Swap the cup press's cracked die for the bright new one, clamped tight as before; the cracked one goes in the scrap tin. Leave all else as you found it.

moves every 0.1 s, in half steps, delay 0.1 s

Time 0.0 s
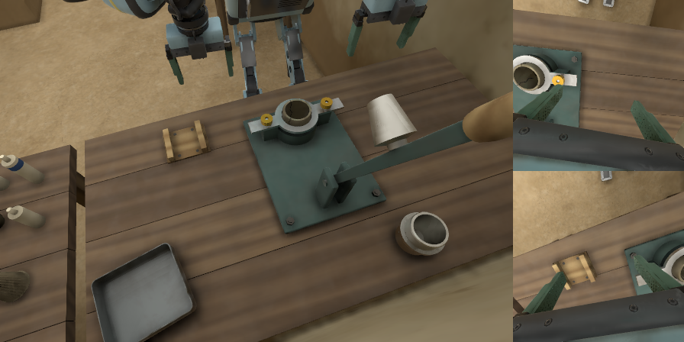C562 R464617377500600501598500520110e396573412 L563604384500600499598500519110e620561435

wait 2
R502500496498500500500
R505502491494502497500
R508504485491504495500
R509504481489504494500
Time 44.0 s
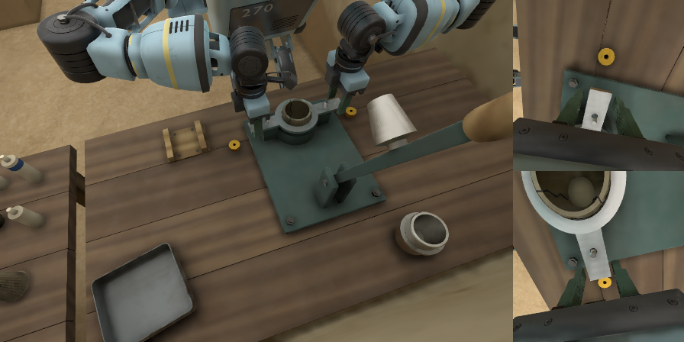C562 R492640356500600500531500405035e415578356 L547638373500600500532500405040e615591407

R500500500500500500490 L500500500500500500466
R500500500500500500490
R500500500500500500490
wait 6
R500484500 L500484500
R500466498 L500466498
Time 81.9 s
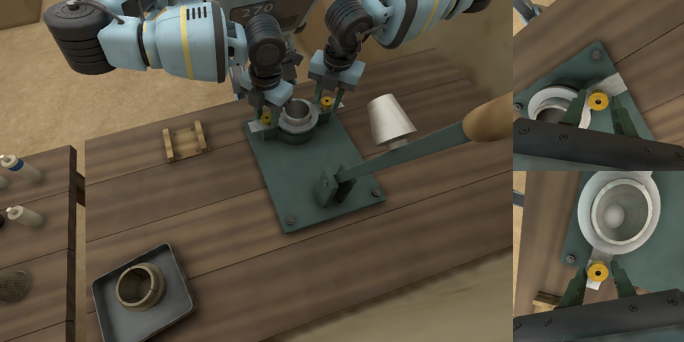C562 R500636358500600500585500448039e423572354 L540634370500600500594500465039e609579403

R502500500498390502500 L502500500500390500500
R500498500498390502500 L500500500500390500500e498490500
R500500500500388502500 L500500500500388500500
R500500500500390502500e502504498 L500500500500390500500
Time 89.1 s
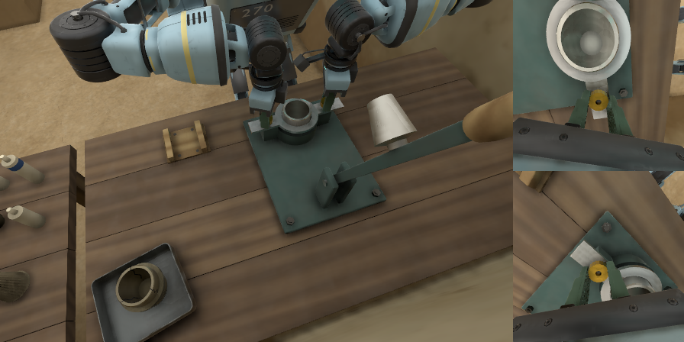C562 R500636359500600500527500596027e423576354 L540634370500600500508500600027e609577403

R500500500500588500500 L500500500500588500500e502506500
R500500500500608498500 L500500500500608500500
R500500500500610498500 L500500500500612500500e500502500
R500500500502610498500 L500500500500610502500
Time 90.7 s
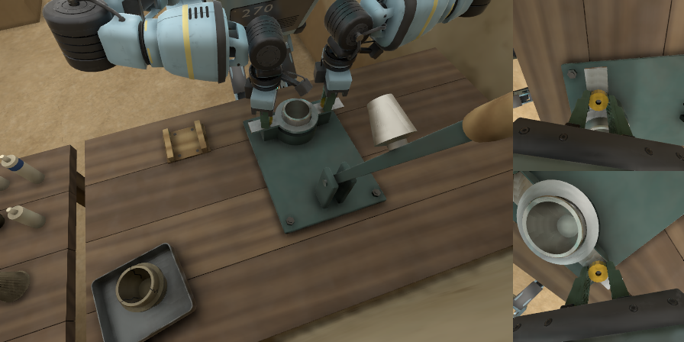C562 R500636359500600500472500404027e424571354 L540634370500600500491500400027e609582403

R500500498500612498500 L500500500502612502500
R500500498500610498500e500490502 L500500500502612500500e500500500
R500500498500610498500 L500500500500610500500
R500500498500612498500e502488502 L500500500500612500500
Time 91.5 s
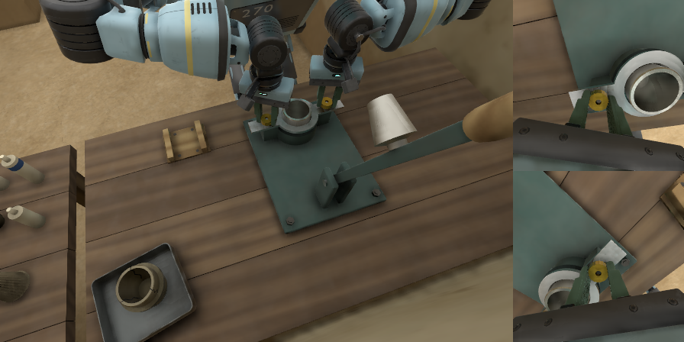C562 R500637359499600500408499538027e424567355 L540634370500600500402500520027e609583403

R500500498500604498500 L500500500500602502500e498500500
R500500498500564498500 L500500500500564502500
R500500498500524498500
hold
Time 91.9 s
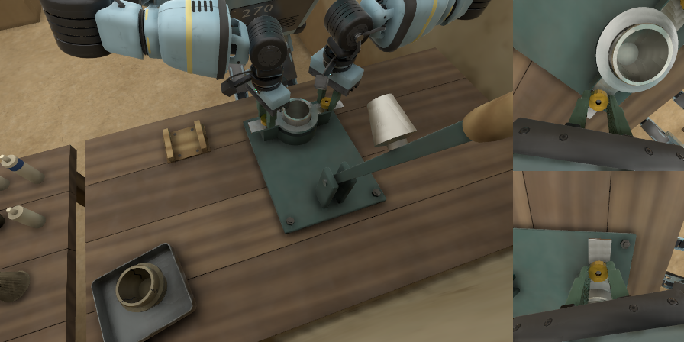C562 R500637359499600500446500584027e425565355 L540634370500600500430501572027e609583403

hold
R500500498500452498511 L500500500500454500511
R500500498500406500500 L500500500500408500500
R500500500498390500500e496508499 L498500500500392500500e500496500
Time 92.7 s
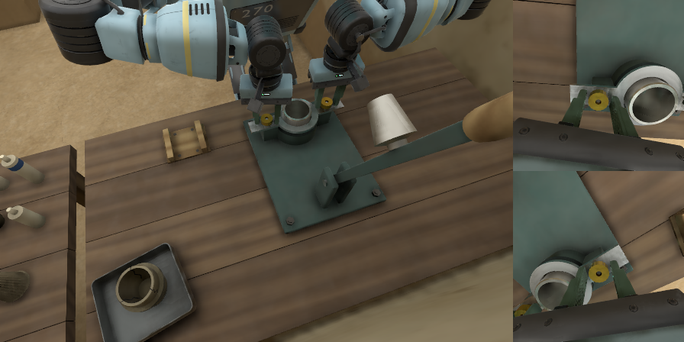C562 R500636358500600500402500482038e424568355 L540634370500600500407500464038e609583403

R500500500498390502500 L500500500500388500500
R500500502498390500500e498506500 L500502500500390498500e500492500
R500500500500388500500 L500500500500390498500
R500500500500390502500 L500498500500390500500
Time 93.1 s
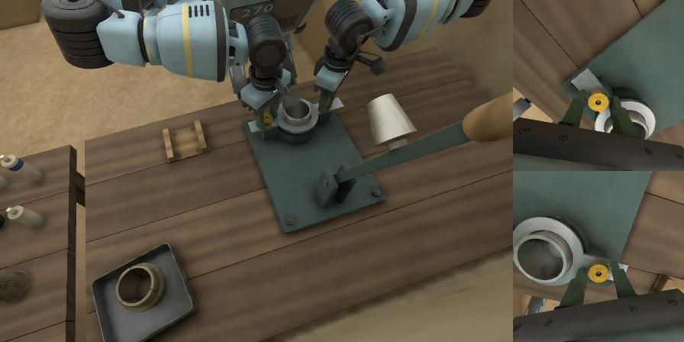C562 R500636358500600500447500415038e423570355 L540634370500600500464500407038e609581403

R500500500498390502500e498504500 L500500500500388500500
R500500500498388500500 L500500500500388500500e500494500
R500500500500388500500 L500498502500388498500
R500498500498390500500 L500498500500390498500
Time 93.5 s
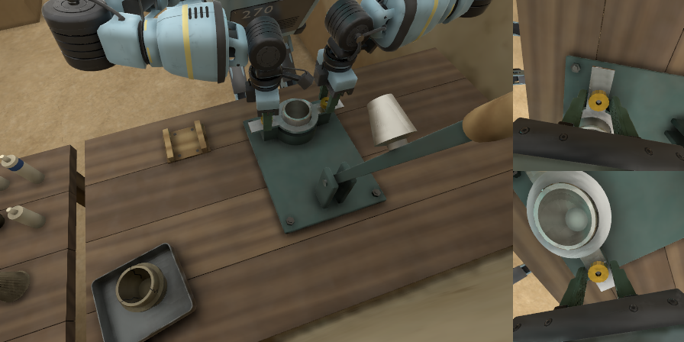C562 R500636358500600500518500402038e423571355 L540634370500600500536500407038e609582403

R500502500498390502500 L500504500502390500500e500498500
R500500500498390502500 L500500498500390500500
R500500500500388502500 L500500500500388500500
R500500500500388502500e500504500 L500500502500390500500e498494500
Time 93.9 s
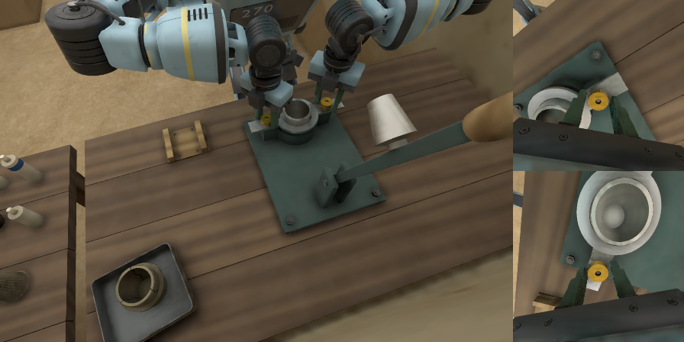C562 R500636358500600500590500456038e423573354 L540634370500600500597500474038e609580403

R500500500500390500500 L500500500500390500500
R500500500498390500500 L500500500500388498500e498488500
R500500500498388502500 L500500500500388498500
R500500500498388502500e504500499 L500500500500388500500
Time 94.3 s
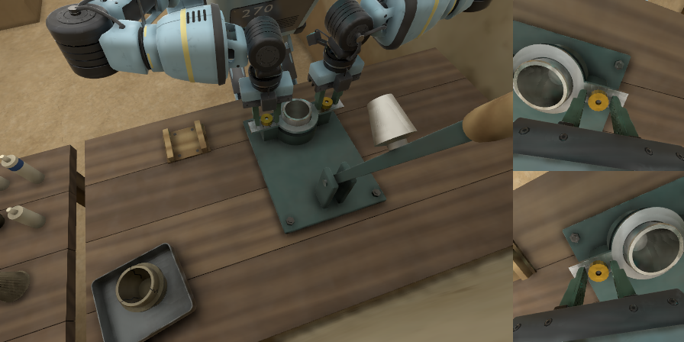C562 R500636358500600500593500538038e423575354 L540634370500600500584500555038e609578403

R500502500500390502500 L500502500500390500500e504494502
R500500500500390502500 L500498500500390500500
R500498500498396500500 L500498500500396500500
R500502500500436500500 L500502500500436500500
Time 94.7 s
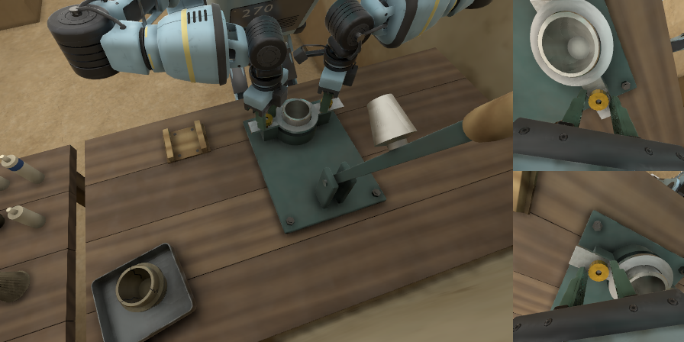C562 R500636358500600500545500589038e423574354 L540634370500600500527500596038e609577403

R500500500500476500462 L500500500500476500462
hold
R500500500500506500500 L500500500500506500500
R500500500500544500500 L500500500500544500500
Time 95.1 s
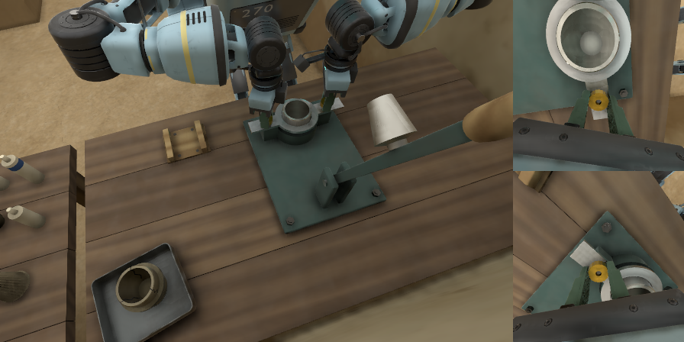C562 R500637359500600500528500596027e423576354 L540634370499600500509500600027e609578403

R500500498500584500500e502494500 L500500500500584500500e500498500
R500500498500600500500 L500500500500602500500
R500500500502604498500 L500500500500604500500
R500500500502606498500e500490500 L500500500500604500500
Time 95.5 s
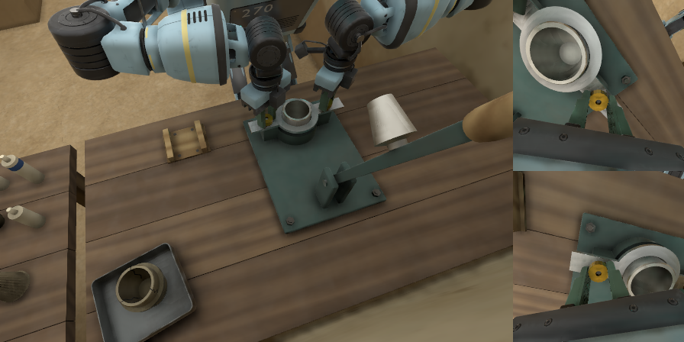C562 R500637359500600500577500564027e423575354 L540634370500600500564500577027e609578403

R500500500502604498500 L500500500500604500500e500500500
R500500500502604498500 L500500500500606502500
R500500500502606498500 L500500500500606502500
R500500500502606498500 L500500500500604502500
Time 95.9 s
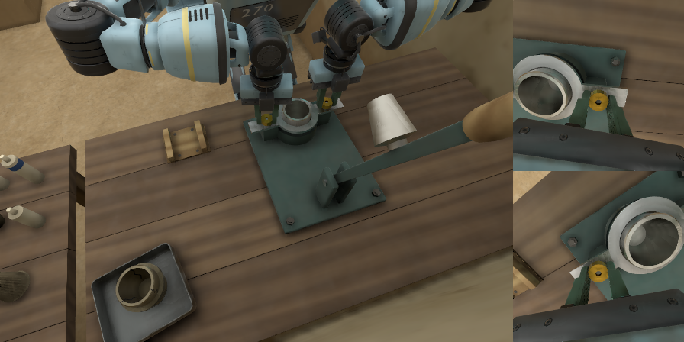C562 R500637359499600500600501491027e424573354 L540634370500600500600500509027e609579403

R500500500501606496500 L500500500500604502500e500502500
R500500498501604496500 L500500500500606502500
R500500498500604498500e496492501 L500500500500606502500
R500500498500604498500 L500500500500604502500
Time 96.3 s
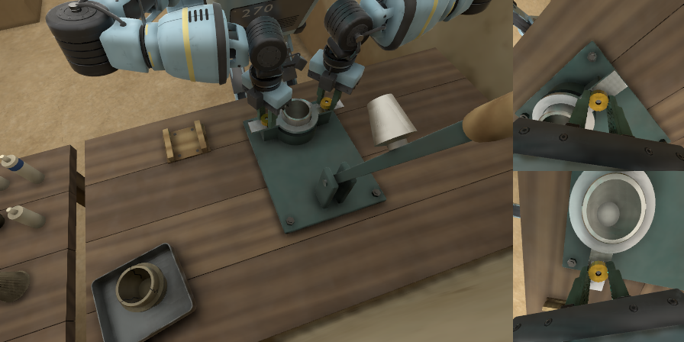C562 R500637359499600500563501422027e423573354 L540635370501600500576499435027e609580403

R500500498500606498500e498492502 L500500500500604502500
R500500498500604498500 L500500500502604502500
R500500498500604498500e498490502 L500500500502606502500e500500500
R500500498500604498500 L500500500502604502500
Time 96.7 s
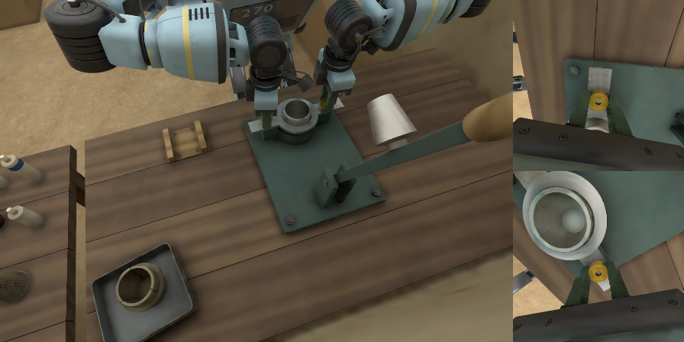C562 R500637359500600500480500402027e424571354 L540635370500600500498500400027e609582403

R500500498500606498500 L500500500502604500500
R500500498500606498500e500490502 L500500500500606500500e500500500
R500500498500608498500 L498500500500608500500
R500500500500610498500 L498500500500610500500
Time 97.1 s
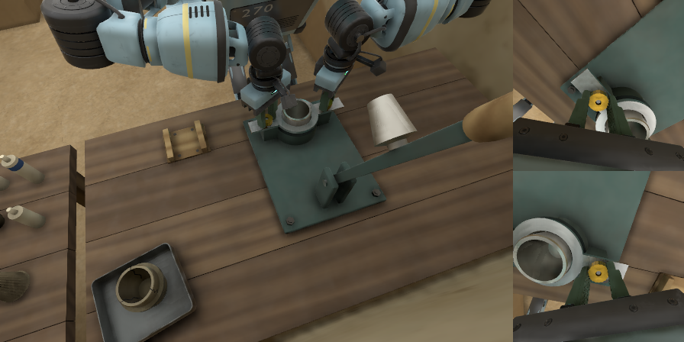C562 R500637358500600500417500444029e424569355 L540635370500600500429500430030e609582403

R500500500502610500500e502492500 L500500500500610502500
R500500500502608500500 L500500500500608502500
R500500500500600498500 L500500500500600500500
R500500502500564498500e500494502 L500500500500564500500
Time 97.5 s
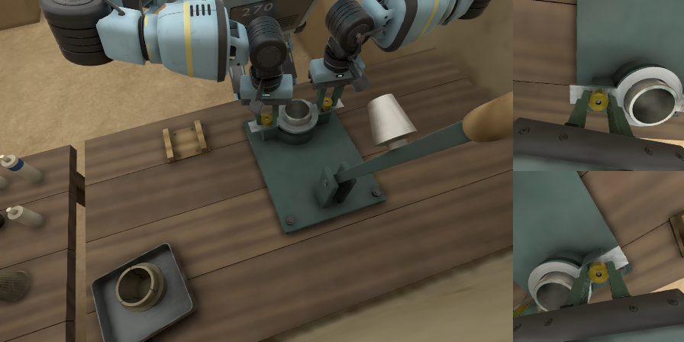C562 R500637358500600500402500519029e424568355 L540635370500600500400500499030e609583403

L500500500500526500500e498498498
hold
hold
R500500500500504500517 L500500500500502500517
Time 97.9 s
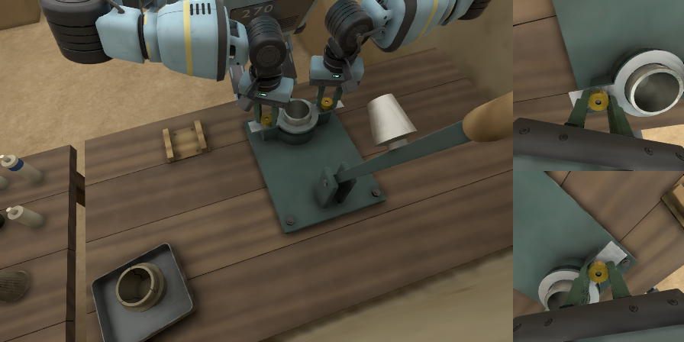C562 R500637358500600499404500528029e424567355 L540635370500600500400500510029e609583403

hold
hold
hold
R500496500 L500496500
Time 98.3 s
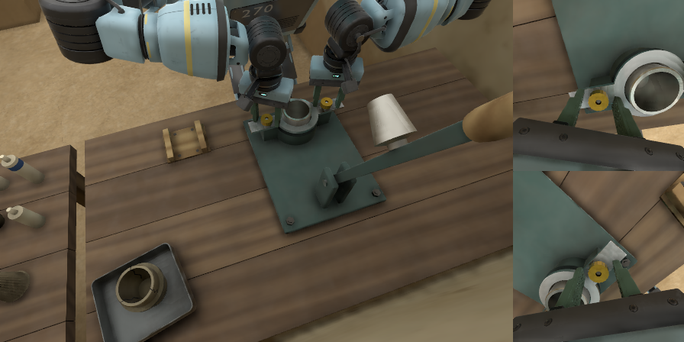C562 R500637358500600499404500530046e424567355 L540634370500600500401500510046e609583403

R500480500 L500482500
R498462502 L500462502
R489438507 L505438511
R476424513502498500540e471462518 L511422524500500500540
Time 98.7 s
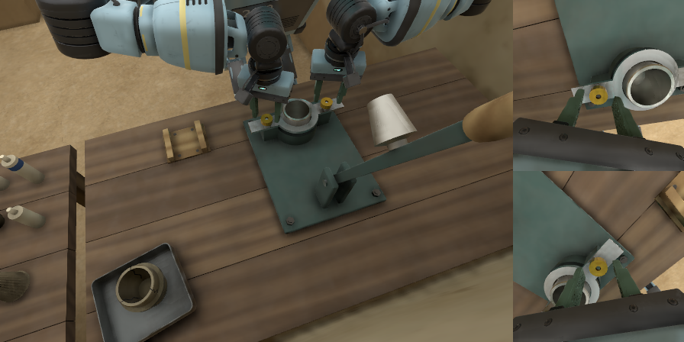C562 R499631359500600500405500530046e424565356 L540629371500600500401500511046e609581403

R454428524500500500540e450466526 L522426545500500500540
R437438534500500500540e433476532 L532438565500500500540
R429450537500500500540e429482537 L535448573502500500540
R433456536500500500536 L533456569502500500536
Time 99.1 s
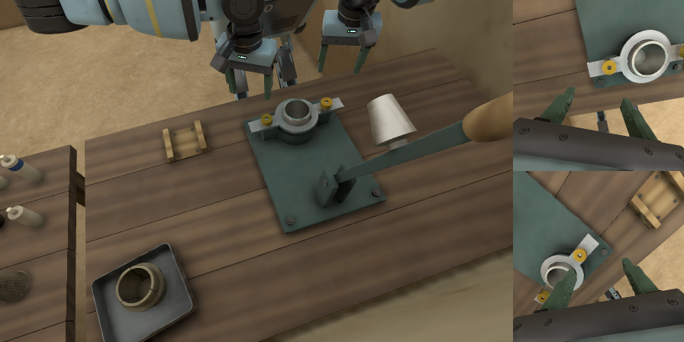C562 R487614365500600499404501529089e409558363 L546612384500600500401500511089e617572410

R446468527 L525468554
R463478517e468510516 L517478537
R481490510 L510490517
L503496504
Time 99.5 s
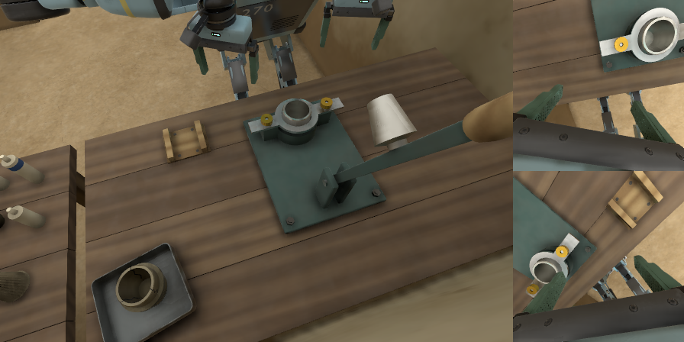C562 R478609370500600499404501529110e401558368 L550607392500600500401500511110e622569415

hold
hold
hold
hold
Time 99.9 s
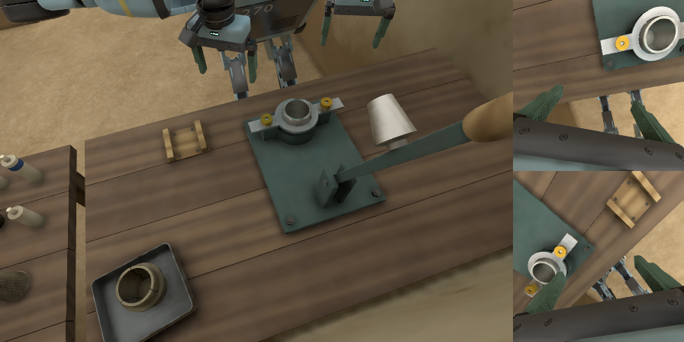C562 R478609370500600499404500529110e401558368 L550607392500600500401500511110e622569415

hold
hold
hold
hold
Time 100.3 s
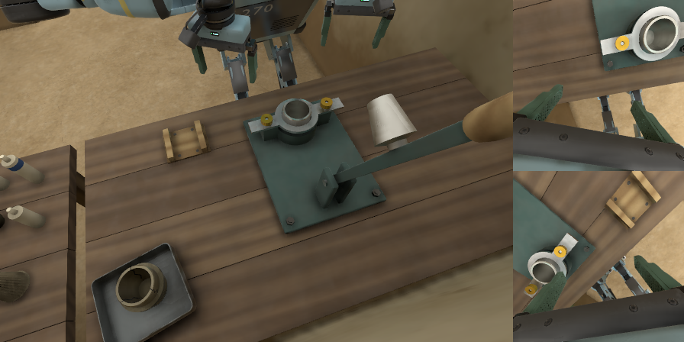C562 R478609370500600500404500529110e401558368 L550607392500600500401500511110e622569415

done
